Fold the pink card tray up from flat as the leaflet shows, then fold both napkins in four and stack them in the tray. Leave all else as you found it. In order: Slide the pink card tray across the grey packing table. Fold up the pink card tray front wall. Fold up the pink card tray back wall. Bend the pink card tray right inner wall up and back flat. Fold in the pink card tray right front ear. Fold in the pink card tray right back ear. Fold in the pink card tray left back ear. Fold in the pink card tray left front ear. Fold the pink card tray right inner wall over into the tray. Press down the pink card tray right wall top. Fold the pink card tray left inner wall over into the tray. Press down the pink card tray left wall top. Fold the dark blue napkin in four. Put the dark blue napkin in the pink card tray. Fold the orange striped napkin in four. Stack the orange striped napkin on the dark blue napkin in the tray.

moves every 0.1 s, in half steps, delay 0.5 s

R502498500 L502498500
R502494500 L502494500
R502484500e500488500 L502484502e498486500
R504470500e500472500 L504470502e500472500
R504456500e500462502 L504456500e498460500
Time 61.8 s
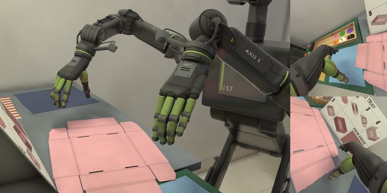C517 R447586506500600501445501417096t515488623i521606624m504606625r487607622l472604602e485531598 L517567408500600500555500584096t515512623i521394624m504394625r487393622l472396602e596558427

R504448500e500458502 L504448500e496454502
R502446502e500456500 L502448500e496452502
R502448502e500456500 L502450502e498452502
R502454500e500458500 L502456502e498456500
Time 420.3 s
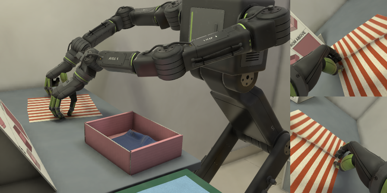C517 R414606578501600494406499467013t516531625i524557625m507561625r490540566l479539559e482530644 L433606524497600506594501534017t515470624i521439626m504437625r488438622l472437609e521549485

Rt500503499m500494500 Lt500494499i500507498m500505500r500506500l500506500
Rm500494499 Lt500494499m500505500r500505500
Rt501515495i497493497m499495497r500500499l500500499 Lt500497499m500505500
Rt502527490i496489495m498492494r500500497l500500498 Lt501486496i499507498m500502499
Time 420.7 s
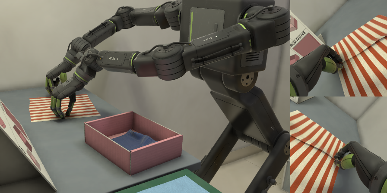C517 R414606578501600494406499467002t515536625i524551626m507555625r490540566l479539559e482530644 L433606524497600506594501534005t515464625i521446626m504443625r488445622l472443609e521548485

Rt504535485i494486494m498488492l500500497 Lt502474490i498512495m501505497
Rr500500497 L504506498t503466485i498516493m501507496
Ri495491495r500500497l501501497 Li498516493
Rr500500497 Lt504466485m500508496
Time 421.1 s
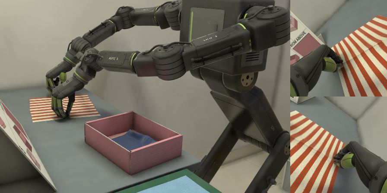C517 R414605578500600494406498467000t515535626i525548625m507550626r490540566l479539559e482530644 L432606524497600506594501534000t515464625i522450626m504447626r488452622l472450609e521548485

Ri495488494r500500497l501501498
Rr500500497l500500498
Rl500500498
Rr500501498l500500498
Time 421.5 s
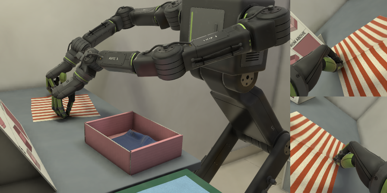C517 R414606577500600494406498467000t514539625i525544623m505550625r490540563l479539557e482530644 L432606525497600507594501533000t515463625i520451625m504448625r488453622l472451609e520548485

Rl500501498
Rr499501498
Rr499501499
hold
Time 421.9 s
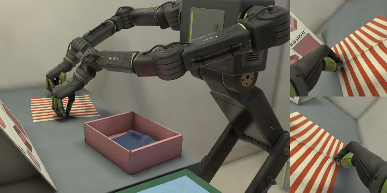C517 R414605577500600494406498467000t513540625i522546624m505550625r490540560l479540554e482530644 L432606525496600507594501533000t514463625i520451625m504448625r488453622l472451609e520548486

Rr500502499l500501500
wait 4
R502498502 L504500494
R502490502500500498500 L504494496
R502480502 L502482496500500498500
R502472500t505530486 L504472498
R504464498500500500500 L506468498
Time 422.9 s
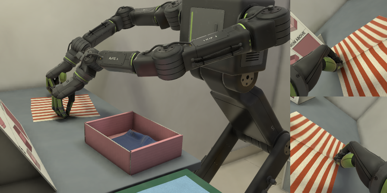C517 R414605577500600494406498467000t513540625i523546624m505550625r490543556l478542551e482530644 L432606525496600507594501533000t514463625i520451625m504448625r488453622l472451609e520548486

R504458498498500498500 L506464496
R504452498498498498500 L506456496e494476490
R504448496 L508452496e494472486
R504446494500498500500 L510450494502498500500e492468486
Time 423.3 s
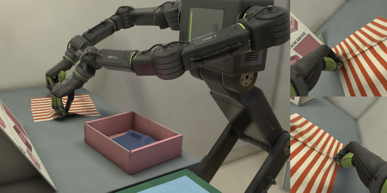C517 R414603577502600494406499467000t514541625i523547625m505550625r490543556l478542551e483530644 L432603525498600507594500533000t514459625i520453625m504450625r488453622l472451609e520548485

R504444494498498500500 L508450494e494462486
R504446490498496500500 L508450494500498500500e496462488
R502446484498496500500 L510450492500496500500
R501448474500494500500 L511450482500494500500
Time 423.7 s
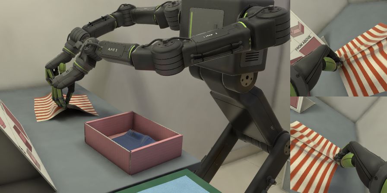C517 R415595577503600493406500466000t514541625i523547625m505550625r490543556l478542551e484528646 L433595525497600507594500533000t514459625i520453625m504449625r488453622l472451609e520544483

R499448464500492500500 L511450472502494500500e499462476
R499448460500492500500 L513450468502494500500e501458472
R499450460500492500500 L513452468500492500500e503462476
R499466454500492500500 L513462464500492500500e503476478
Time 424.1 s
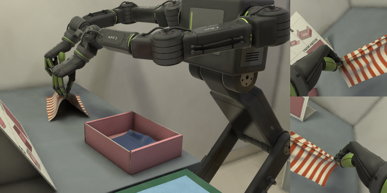C517 R415583575503600492407500464000t514541625i523547625m505550625r490543556l478542551e485526647 L434585524497600508594500535000t514459625i520453625m504449625r488453622l472451609e518537479

R496482446500490500500 L511472458500492500500e507486474
R496494440500490500500 L510484448500490500500e509498472
R494496438500492500500 L512494444500490500500e511500468
R494496438500492500500e469502459 L512498442500490498500
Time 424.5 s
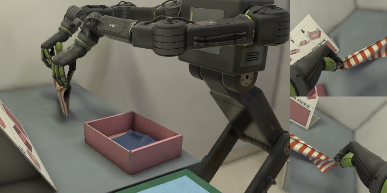C517 R414573567503600492409500459000t513542624i523547624m505550625r490543556l478542551e481526643 L436575518497600508592500540000t514459624i520453625m504449625r488453622l472451609e519529472

R496498442500490500500e473502461 L512498446500490498500
R495492454498492502500 L509492456500492500500
R499500468500494500500 L509498468498494500500
R500496484 L505498482
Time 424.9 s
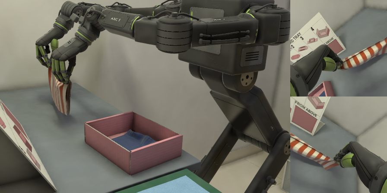C517 R413569556504600492412500453000t513542624i523546624m505550625r490543556l478542551e475527636 L438569508496600508589500546000t514458624i520453625m504449625r488453622l472451609e521526466

hold
hold
hold
hold
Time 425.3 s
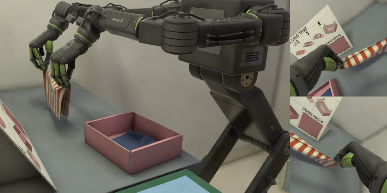C517 R411569544505600492415500448000t513542624i523546624m505550625r490543556l478542551e469529627 L440569497496600508586499552000t514458624i520453625m504449625r488453622l472451609e524525459

hold
hold
hold
hold
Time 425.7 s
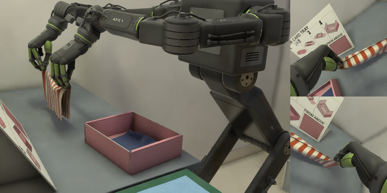C517 R411569543505600492415500447000t513542624i523546624m505550625r490543556l478542551e468529626 L440570496496600507585500553000t514458624i520453625m504449625r488453622l472451609e524526458

hold
hold
hold
R500504498 L504504496
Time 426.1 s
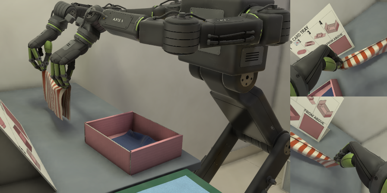C517 R411569543505600492415500447000t513542624i523546624m505550625r490543556l478542551e468529626 L440570496496600507585500553000t514458624i520453625m504449625r488453622l472451609e524526458

R500510494 L502512492502498502500
R498518488498498500500 L502520486
R498524486 L504526484502498502500
R504526494498498502500 L512526492500498504500
R514522504496500504500 L520522501498498504500
R524518511496502506500 L526518509496498506500
R530518515496502508500 L530516513494498508500
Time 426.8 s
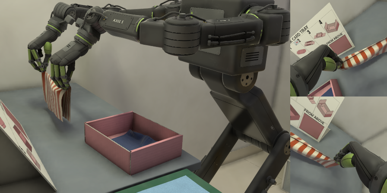C517 R411570542505600492415500447000t513542624i523546624m505550625r490543556l478542551e467529625 L440571495495600508585500553000t514458624i520453625m504449625r488453622l472451609e525526457

R531516519494500508500 L532518515494500508500
R533516521494500510500 L535518517494500508500
R533518523494502510500 L535516517494498508500
R533518523494502510500 L533516517494498508500
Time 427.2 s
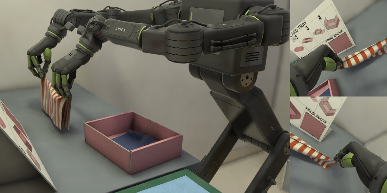C517 R411576540504599490416498446000t513542624i523546624m505550625r490543556l478542551e468531625 L441577494493599508584502554000t514458624i520453625m504449625r488453622l472451609e526530455

R533518521494502510500 L533520517494498508500
R531520521494502508500 L533520517494500508500
R531522521494500508500 L533520517494500508500
R531522521494500510500 L530522515494498510500e500512504
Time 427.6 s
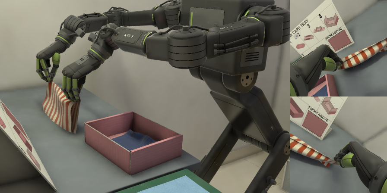C517 R417580543498599486416491447000t513542624i523546624m505550625r490543556l478542551e472532632 L448581497487599504583509554000t514458624i520453625m504449625r488453622l472451609e528533453

R533522521496502510500 L531522517494498508500
R531522521496502508500 L531522517494500508500
R531522521496502508500 L530522515494500508500
R531524519496500508500 L530522515494498506500
